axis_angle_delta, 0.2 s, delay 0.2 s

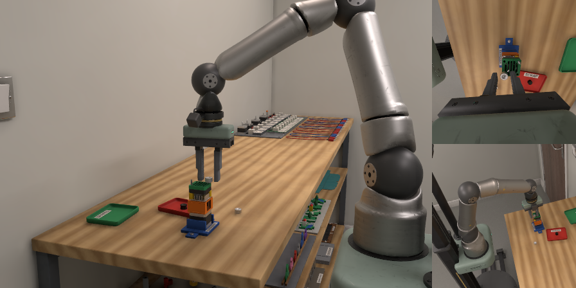R 442 39 129, 0 0 -100, 100 10 0, 29. Camera 59 998 414, 35 -92 -20, -93 -36 0

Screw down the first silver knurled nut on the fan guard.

position: 0.0 0.0 -0.1; rotation: 0.00 0.00 1.00 51.4
